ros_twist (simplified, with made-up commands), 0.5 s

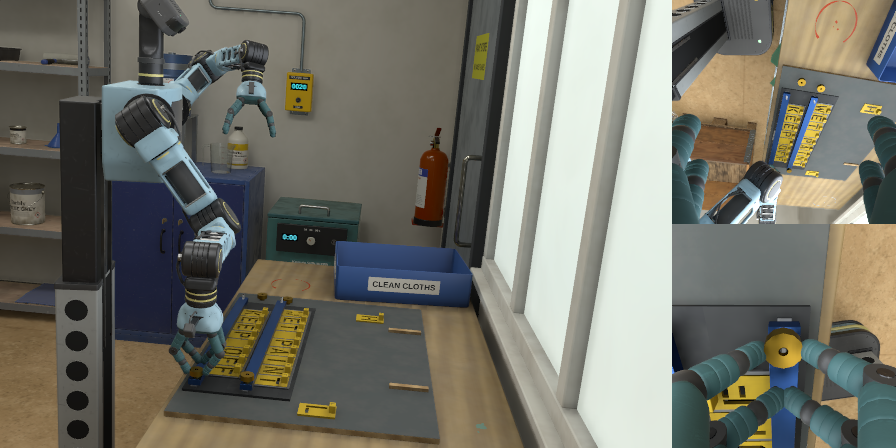R 233 -534 52, -1 8 -100, -99 16 2, 20, tips 18 -18 130, 19 18 130, -19 5 127, -19 -5 126. L 302 140 444, -1 -34 -94, 100 0 -1, 112, tips 19 66 131, 19 -66 131, -19 -66 131, -19 66 131. Base. Camera 330 -1801 652, 12 97 -23, 99 -10 7

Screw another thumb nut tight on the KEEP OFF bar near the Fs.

right_twist: {linear: {x: -0.007, y: 0.000, z: -0.002}, angular: {x: 0.00, y: 0.00, z: 0.47}}
right_gripper: {position: 0.005}
right_thumb: {thumb_x: 0.000, thumb_y: 0.000, thumb_z: 0.000}
right_index: {index_x: 0.000, index_y: 0.000, index_z: 0.000}
right_middle: {middle_x: 0.000, middle_y: 0.000, middle_z: 0.000}
right_ring: {ring_x: 0.000, ring_y: 0.000, ring_z: 0.000}
left_twist: {linear: {x: -0.001, y: 0.001, z: 0.000}, angular: {x: 0.00, y: 0.00, z: 0.00}}
left_gripper: {position: 0.112}
left_thumb: {thumb_x: 0.000, thumb_y: 0.000, thumb_z: 0.000}
left_index: {index_x: 0.000, index_y: 0.000, index_z: 0.000}
left_middle: {middle_x: 0.000, middle_y: 0.000, middle_z: 0.000}
left_ring: {ring_x: 0.000, ring_y: 0.000, ring_z: 0.000}
cmd_vel: {linear: {x: 0.000, y: 0.000}, angular: {z: 0.000}}
